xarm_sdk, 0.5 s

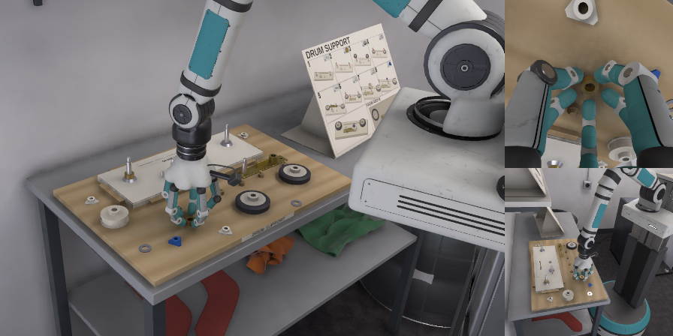R 531 -7 35, 0 0 -100, 79 61 0, 32, tips 0 -24 147, 23 -8 147, 14 19 147, -14 20 146, -23 -7 147. Base. Camera 43 900 748, 32 -81 -50, -91 -40 7
arm.set_servo_cartesian([531.3, -6.6, 34.8, 179.9, 0.1, 127.7])
arm.set_gripper_position(173)
arm.move_thumb(0.0, -24.1, 146.9)
arm.move_index(22.6, -7.6, 146.7)
arm.move_middle(14.0, 19.4, 146.8)
arm.move_ring(-14.1, 19.6, 146.3)
arm.move_little(-22.9, -7.1, 146.7)
base.move(0.0, 0.0, 0.0)

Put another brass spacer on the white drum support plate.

arm.set_servo_cartesian([531.4, -6.9, 30.7, 179.8, -0.1, 127.7])
arm.set_gripper_position(123)
arm.move_thumb(0.0, -18.1, 146.9)
arm.move_index(17.6, -5.6, 146.7)
arm.move_middle(11.0, 15.4, 146.8)
arm.move_ring(-12.1, 15.6, 146.3)
arm.move_little(-17.9, -6.1, 146.8)
